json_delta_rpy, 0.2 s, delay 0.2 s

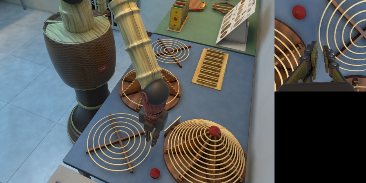R 709 -127 93, -1 1 -100, -92 -39 1, 13. Base. Camera 987 -455 825, -50 46 -73, 68 74 0

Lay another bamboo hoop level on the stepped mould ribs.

{"arm": {"position": {"x": -0.1, "y": -0.2, "z": -1.2}}}
